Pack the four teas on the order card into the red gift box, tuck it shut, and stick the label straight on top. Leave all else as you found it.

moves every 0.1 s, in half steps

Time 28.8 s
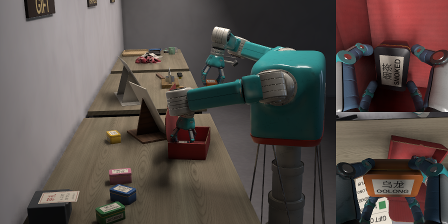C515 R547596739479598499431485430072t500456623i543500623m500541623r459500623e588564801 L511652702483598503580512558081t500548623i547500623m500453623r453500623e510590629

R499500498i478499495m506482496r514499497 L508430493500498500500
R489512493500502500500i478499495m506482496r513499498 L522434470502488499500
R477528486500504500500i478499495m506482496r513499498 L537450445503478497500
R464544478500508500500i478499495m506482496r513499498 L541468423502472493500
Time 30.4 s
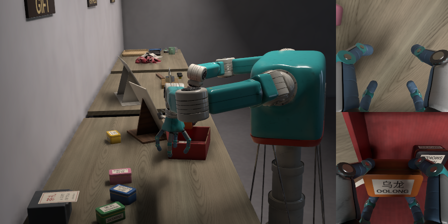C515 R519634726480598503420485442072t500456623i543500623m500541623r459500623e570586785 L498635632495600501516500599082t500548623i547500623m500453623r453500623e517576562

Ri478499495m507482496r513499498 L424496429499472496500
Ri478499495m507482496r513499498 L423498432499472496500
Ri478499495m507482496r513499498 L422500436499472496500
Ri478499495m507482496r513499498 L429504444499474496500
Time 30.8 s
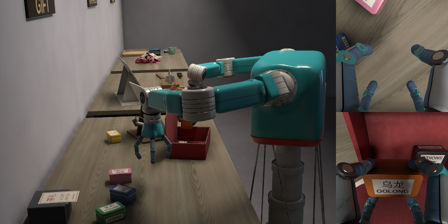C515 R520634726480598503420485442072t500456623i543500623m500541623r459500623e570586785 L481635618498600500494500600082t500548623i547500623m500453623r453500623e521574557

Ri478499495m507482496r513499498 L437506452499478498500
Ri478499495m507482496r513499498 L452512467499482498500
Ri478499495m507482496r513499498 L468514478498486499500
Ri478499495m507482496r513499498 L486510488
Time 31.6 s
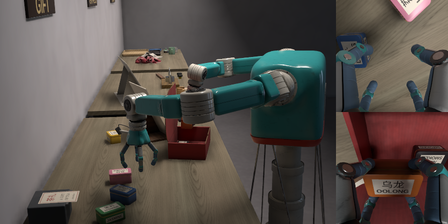C515 R520634726480598503420485442072t500456623i543500623m500541623r459500623e570586785 L471639611500600500482500598082t500548623i547500623m500453623r453500623e521576558

R499516498499500498500i478499495m507482496r513499498 L491498486t500506500i507500500m500493500r493500500
R494534495501498496500i478499495m507482496r513499498 L481498472
R491548497i478499495m507482496r513499498 L471500459500498500500
R490556501i478499495m507482496r513499498 L464498450
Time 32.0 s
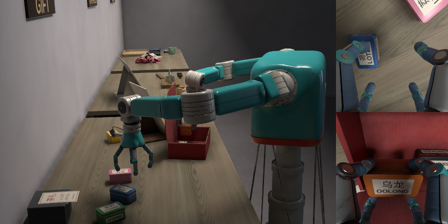C515 R518643725482598504420487441072t500456623i543500623m500541623r459500623e569590783 L466639604500600500481500598093t500553623i553500623m500447623r446500623e521576557

R492556502i478499495m507482496r513499498 L466492450
R492550502i478499495m507482496r513499498 L468488456
R496540499i478499495m507482496r513499498 L474494464
R498528499i478499495m507482496r513499498 L482502476500498500500
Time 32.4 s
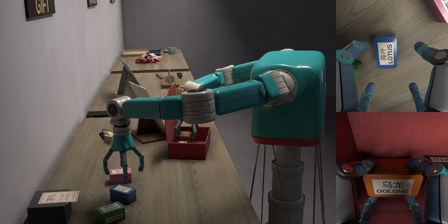C515 R516654726482598504420487441072t500456623i543500623m500541623r459500623e570596781 L459638595500600500481500598094t500554623i554500623m500446623r446500623e521576557

R500518500i478499495m507482496r513499498 L492502488
R502510501i478499495m507482496r513499498
Ri478499495m507482496r513499498
R502498499m507482496r513499498
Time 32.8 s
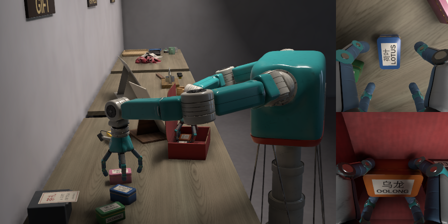C515 R516657726482598504420487441072t500456623i543500623m500541623r459500623e570598781 L459638594500600500480500598094t500554623i554500623m500446623r446500623e521576557

Rm507482496r513499498
Rm507482496
Rt500507499i484500497m505486498r510500499 L501500498
Rt500502500i494500500m502495500r503500500 L501514496
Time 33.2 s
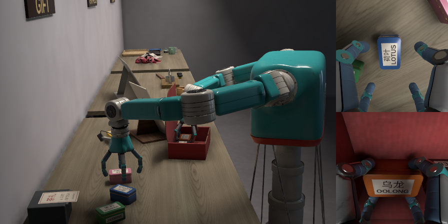C515 R516657726482598504420487441072t500456623i543500623m500541623r459500623e570598781 L459639594500600500480500598094t500554623i554500623m500446623r446500623e521576557

Rt500499500i501500500m500501500r499500500 L500530492500498500500
Rt500498500i502500500m500502500r498500500 L500540494
Rt500497500i503500500m500503500r497500500 L503544497
Rt500497500r497500500 L502538499
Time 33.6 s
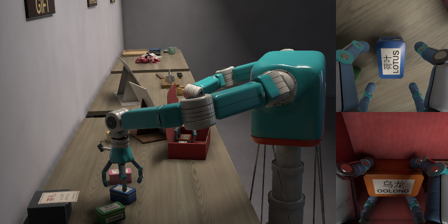C515 R516657726482598504420487441078t500453623i546500623m500544623r457500623e570598781 L459648593500600500479500598094t500554623i554500623m500446623r446500623e521580557

R500494500i502500500m500502500r497500500 L502532499
R502482499t500499500 L502528499
R502466499t500501500r499500500 L502524499
R504444499t500501500m500502500r498500500 L502514499502500501500
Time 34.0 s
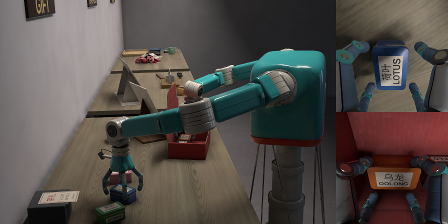C515 R516652726481598504420487441080t500452623i547500623m500545623r455500623e570596781 L458655593500600500479500598094t500554623i554500623m500446623r446500623e520584558

R510428499499498498500e495458510
R527422498501486496500
R540422502502474493500
R547422509504468493500
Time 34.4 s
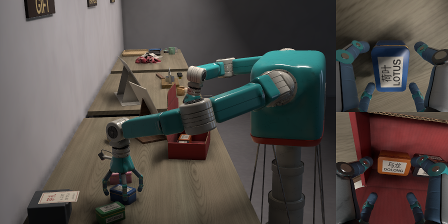C515 R522635726484599502428490431081t500452623i547500623m500547623r453500623e570587785 L459655593500600501479499598094t500554623i554500623m500446623r446500623e521584558

R550424518503464491500
R543428531501464491500
R533430540501464491500
R522434545501464491500
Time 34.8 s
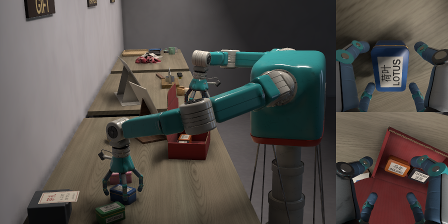C515 R531619734491600500450495414081t500452623i547500623m500547623r453500623e575577792 L459655593500600501479499598094t500554623i554500623m500446623r446500623e521584558

R511440551499464490500
R499446557497466490500
R488452558498466492500
R481458554496464493500
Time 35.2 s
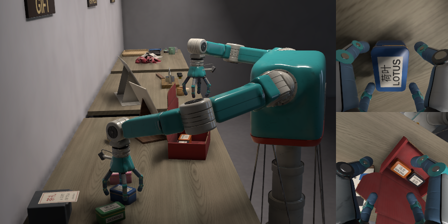C515 R530608746498600496474496404081t500452623i547500623m500547623r453500623e581571797 L459655593500600501479499598094t500554623i554500623m500446623r446500623e521584558

R473464550496464493500
R469472541496468493500e496476495 Le500502500
R467480529496472495500e493470492
R472488511497478497500
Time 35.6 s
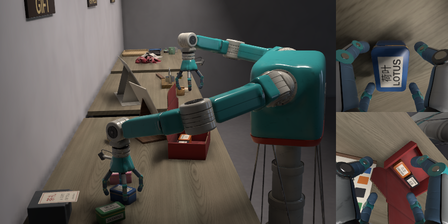C515 R523603754504600493496493400081t500452623i547500623m500547623r453500623e581566796 L458655593500600501479499598094t500554623i554500623m500446623r446500623e521584558

R480496496498484499500
R489500493
R499498496500498500500
hold
hold
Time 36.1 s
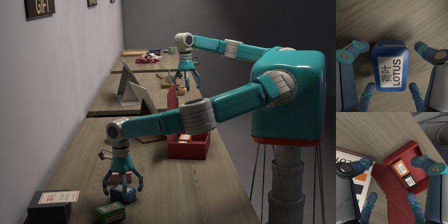C515 R521603753506600492502492400081t500452623i547500623m500547623r453500623e578566794 L459655593500600501479499598094t500554623i554500623m500446623r446500623e521584558

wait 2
Lt500489500i491500500m500509500r510500500
Lt500485500i488500500m500513500r513500500
Li488500500m500513500r513500500
Lt500494500i489500500m500510500r506500500
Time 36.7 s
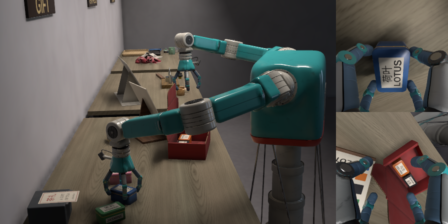C515 R521603753505600492502492400081t500452623i547500623m500547623r453500623e578566794 L458655593500600501479499598073t500542623i545500623m500456623r456500623e521584558

Lt500501500i499500500m500501500r501500500
Lt500495499i491500499m500508499r509500499
Lt500489497i484500497m500516497r517500497
Lt500485497i478500496m500522496r522500496
L502492499
L502482499m500520496
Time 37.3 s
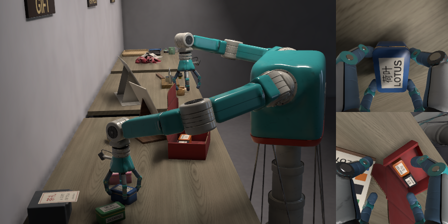C515 R521603753505600492502492400081t500452623i547500623m500547623r453500623e578566794 L459655593500600501479499598069t500540623i543500623m500458623r459500623e521584558

L500468500
L500452500
L509448516500504500500
L523454541500516500500
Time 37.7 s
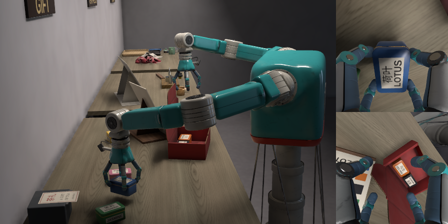C515 R521603753505600492502492400081t500452623i547500623m500547623r453500623e578566794 L459646594500600501480499598069t500540623i543500623m500459623r459500623e521580557

L538466564500524500500
L554480575500526500500
L566486578500526500500
L571486575499526498500
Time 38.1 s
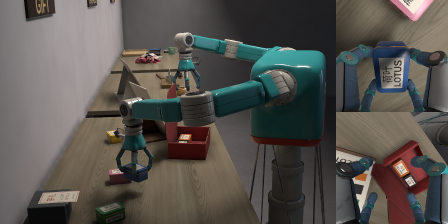C515 R521603753505600492502492400081t500452623i547500623m500547623r453500623e578566794 L470641610499600500500499600069t500540623i543500623m500459623r459500623e521578558

L574484570499526498500e491492511
L575482569502526499500
L577480566502526499500
L577478566502526499500i480501496r519501496
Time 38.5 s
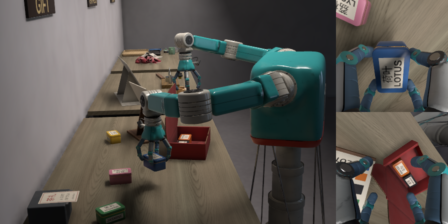C515 R521603753505600492502492400081t500452623i547500623m500547623r453500623e578566794 L486638625500600500520500598069t500540623i543500623m500459623r459500623e519577560

L575478567500526500500i480501496r519501496
L573476568500526500500i480501496r519501496
L573476568499526498500i480501496r519501496
L572476570501524498500i480502496r519502496
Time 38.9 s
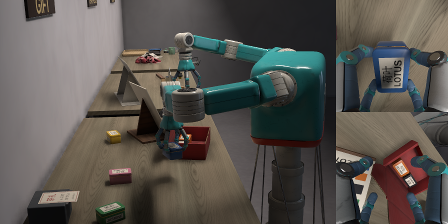C515 R521603753505600492502492400081t500452623i547500623m500547623r453500623e578566794 L502634640500600500539500592069t500540623i543500623m500459623r459500623e514578569

L568478573502524499500i480502496r520502496
L565478576500524500500i480502496r520502496
L562480579500524500500i480502496r519502496
L557484583500524500500i480502496r519502496
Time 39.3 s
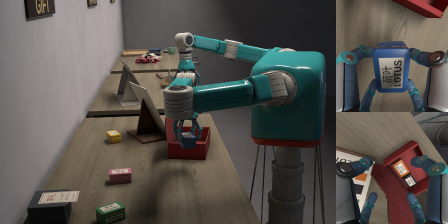C515 R521603753505600492502492400081t500452623i547500623m500547623r453500623e578566794 L517630658500600500556500583069t500540623i543500623m500459623r459500623e507579585

L549488585502524499500i480502496r519502496
L542490590502524499500i480502496r520502496e491500599
L535496594500524500500i480502496r520502496e497498601
L525502597500522500500i480502496r519502496e504498603
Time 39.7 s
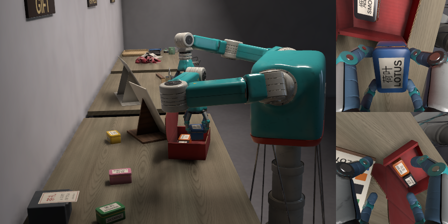C515 R521603753505600492502492400081t500452623i547500623m500547623r453500623e578566794 L525628675500600500569499573069t500540623i543500623m500459623r459500623e505579608

L515508591502522499500i480502496r519502496e511508591
L504512580502520501500i480502496r519502496e515512575
L494514562502516501500i480502496r520502496e513506557
L489516545500512500500i480503496r520503496
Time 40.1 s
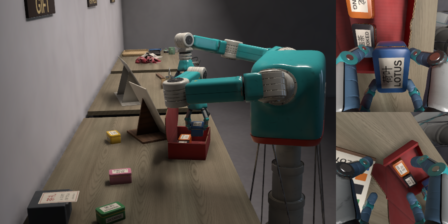C515 R521604753505600492502492400081t500452623i547500623m500547623r453500623e578566794 L527632696500600501580499560068t500540623i543500623m500459623r459500623e507581625

L490508528500506500500i480503496r520503496
Li480503496m501519496r519503496
L500498500i480503496m501519496r519503496
Li480503496m501519496r519503496
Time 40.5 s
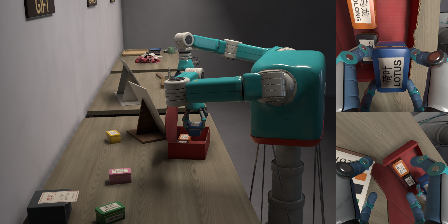C515 R521603753505600492502492400081t500452623i547500623m500547623r453500623e578566794 L526633699501600500582499558069t500540623i543500623m500459623r459500623e508581629

L502498499i480503496m501519496r520503496
L501508498500502500500i480503496m501519496r520503496
L498526492i480503496m501519496r519503496
L498542492i480503496m501519496r519503496
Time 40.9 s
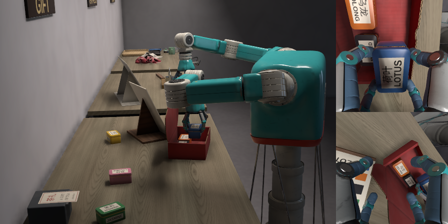C515 R521603753505600492502492400081t500452623i547500623m500547623r453500623e578566794 L525636699501600500582499557069t500540623i543500623m500459623r459500623e508583628

L501554496i480503496m501519496r519503496
L498550501i480503496m501519496r520503496
L490532501i480503496m501519496r520503496
L482516501i480503496m501519496r520503496
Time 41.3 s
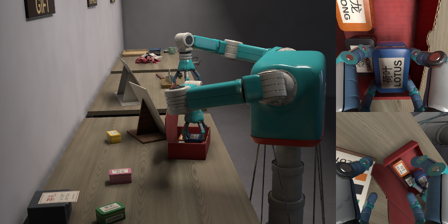C515 R521603753505600492502492400081t500452623i547500623m500547623r453500623e578566794 L524647699501600500582499557069t500540623i543500623m500459623r459500623e509588627

L474504504i480503496m501519496r519503496
L476500505i480504496m501519496r519503496
Li480504496m501519496r519504496
L508500498i480504496m501519496r519504496
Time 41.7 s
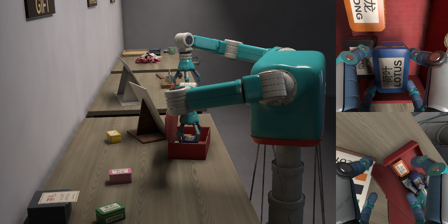C515 R521603753505600492502492400081t500452623i547500623m500547623r453500623e578566794 L519648700501600500582499557069t500540623i543500623m500459623r459500623e509589627

L527502494i480504496m501519496r519504496
L532510494i480504496m501519496r519504496
L522520495i480504496m501519496r519504496
L512526498i480504496m501519496r519504496
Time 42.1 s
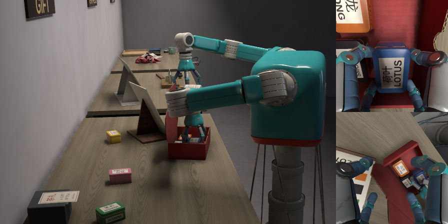C515 R521603753505600492502492400081t500452623i547500623m500547623r453500623e578566794 L524651699500600500582499557068t500540623i543500623m500459623r459500623e510590627

L506524498i480504496m501519496r519504496
L502514499502500499500i479504496m501519496r519504496
L500504500i479504496m501519496r519504496
Li479504496m501519496r519504496
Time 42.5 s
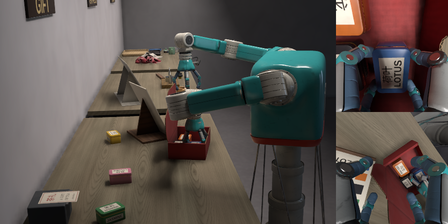C515 R521603753505600492502492400081t500452623i547500623m500547623r453500623e578566794 L525655699501600501582499557068t500540623i543500623m500459623r459500623e510593627

Li480504496m501519496r519504496
Li480504496m501519496r519504496
Lt500493499i489502499m501510499r510502499
Lt500501500i499500500m500500501r501500500
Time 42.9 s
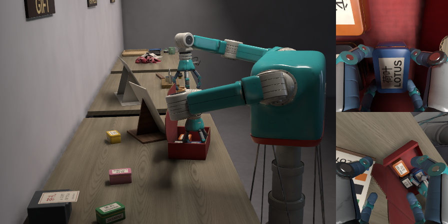C515 R521603753505600492502492400081t500452623i547500623m500547623r453500623e578566794 L524655699501600501582499557069t500541623i543500623m500459623r459500623e510593627

Lt500502500i501500500m500499500r499500500
Lt500502500i502500500m500498500r498500500
Lt500503500i503500500m500497500r497500500
Lt500505500i504500500m500496500r496500500
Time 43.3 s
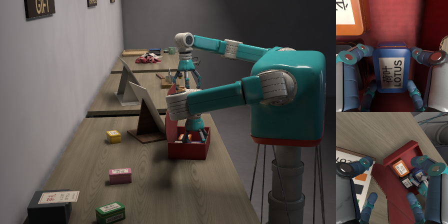C515 R521603753505600492502492400081t500452623i547500623m500547623r453500623e578566794 L524655699501600501582499557073t500543623i545500623m500456623r456500623e510593627

Lt500505500i504500500m500495500r495500500
L502498499t500503500i502500500m500497500r497500500
Li499500500m500499500r499500500
Li499500500
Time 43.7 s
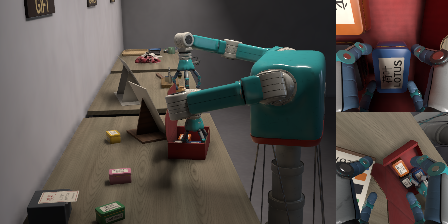C515 R521603753505600492502492400081t500452623i547500623m500547623r453500623e578566794 L524655699501600501582499557082t500548623i548500623m500452623r452500623e510593627

L502488499
L502474499
L502454499
L502436499
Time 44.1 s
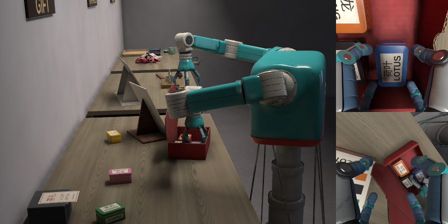C515 R521603753505600492502492400081t500452623i547500623m500547623r453500623e578566794 L525651699501600501582499557082t500548623i548500623m500452623r452500623e509590627

L498434480498498501500
L494448447498494501500
L493464421498492501500
L488478405498490501500
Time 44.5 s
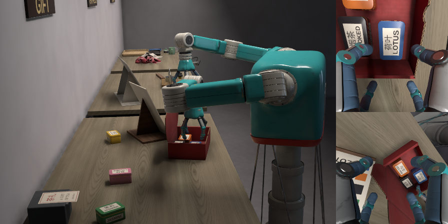C515 R521603753505600492502492400081t500452623i547500623m500547623r453500623e578566794 L523639688500600500580500560082t500548623i548500623m500452623r452500623e506584618

L484486398499488502500
L480490400499488502500
L476492401498488501500
L472492402498488501500
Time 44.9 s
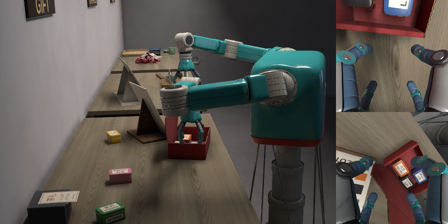C515 R521603753505600492502492400081t500452623i547500623m500547623r453500623e578566794 L518637666499600500574501567082t500548623i548500623m500452623r452500623e505581595

L468492403498488501500
L464492404497488503500
L463492405497488503500
L459494408499488502500
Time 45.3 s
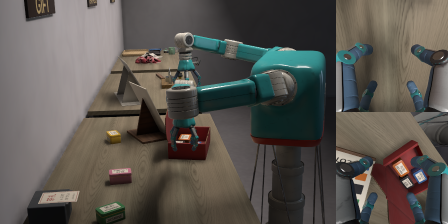C515 R521603753505600492502492400081t500452623i547500623m500547623r453500623e578566794 L511636647497600498568503573082t500548623i548500623m500452623r452500623e511577573

L455494409499486502500
L455492409499486502500
L452492412499486502500
L448494413497486503500
